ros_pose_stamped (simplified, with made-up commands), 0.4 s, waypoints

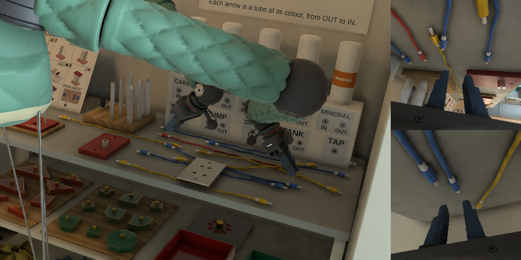R 850 -246 900, 34 -54 -77, 85 53 0, 23. L 627 94 941, -18 62 -76, -96 -29 0, 23. Base. Camera -171 -1197 1535, 53 77 -37, 84 -53 9
right_pose: {position: {x: 0.8503, y: -0.2463, z: 0.8999}, orientation: {x: 0.458, y: 0.821, z: -0.166, w: 0.297}}
right_gripper: {position: 0.0226}
left_pose: {position: {x: 0.6268, y: 0.0941, z: 0.9407}, orientation: {x: -0.753, y: 0.561, z: 0.275, w: 0.207}}
left_gripper: {position: 0.0230}
base: {forward: 0.0000, left: 0.0000, turn_left: 0.000}

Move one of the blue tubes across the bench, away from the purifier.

right_pose: {position: {x: 0.8520, y: -0.2446, z: 0.8564}, orientation: {x: 0.426, y: 0.837, z: -0.155, w: 0.306}}
right_gripper: {position: 0.0231}
left_pose: {position: {x: 0.6273, y: 0.0949, z: 0.9407}, orientation: {x: -0.753, y: 0.561, z: 0.275, w: 0.206}}
